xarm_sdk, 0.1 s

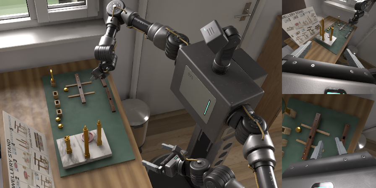R 352 -556 93, 18 -44 -88, -94 -35 -2, 40. L 416 141 356, 33 -83 -46, -94 -30 -13, 110. Base. Camera 885 645 1503, -38 -53 -76, -87 49 9
right.set_servo_cartesian([351.6, -556.0, 93.0, -178.6, -28.2, -70.1])
right.set_gripper_position(310)
left.set_servo_cartesian([415.9, 140.8, 356.4, -164.5, -61.5, -86.0])
left.set_gripper_position(850)
base.move(0.0, 0.0, 0.0)

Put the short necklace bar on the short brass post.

right.set_servo_cartesian([319.6, -585.0, 88.0, -179.4, -26.3, -84.8])
left.set_servo_cartesian([415.6, 140.6, 356.8, -164.4, -61.5, -86.0])
